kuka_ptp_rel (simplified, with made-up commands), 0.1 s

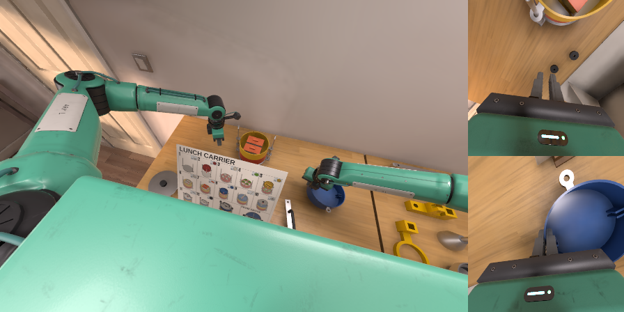R joints 75 50 -116 111 -130 60 -83, 496 -264 42, 20 -6 -98, -33 -94 -1, 3. L joints 82 41 -107 100 80 -70 -6, 565 204 132, -1 0 -100, -93 -37 0, 13. Torso joints 842. Base. Camera 125 17 740, 52 13 -84, 25 -97 0

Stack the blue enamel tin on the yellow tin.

R: PTP_REL {A1 0.84, A2 -0.27, A3 0.94, A4 0.53, A5 1.29, A6 1.73, A7 1.51}
R: GRIP(0.0)
